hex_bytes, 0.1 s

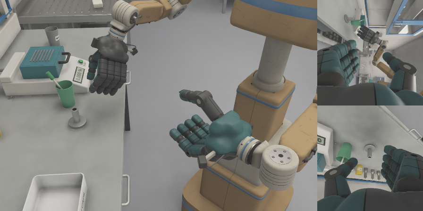R -227 621 921, -42 86 -28, 57 1 -82, 78, tips 0 -54 180, 43 51 184, 14 51 184, -14 51 184, -43 51 184. L 78 513 605, -65 8 75, -7 -100 4, 79, tips 0 54 180, 43 -51 184, 14 -51 184, -14 -51 184, -43 -51 184. Camera 783, 0 63 78, 100 0 0

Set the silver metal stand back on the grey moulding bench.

done
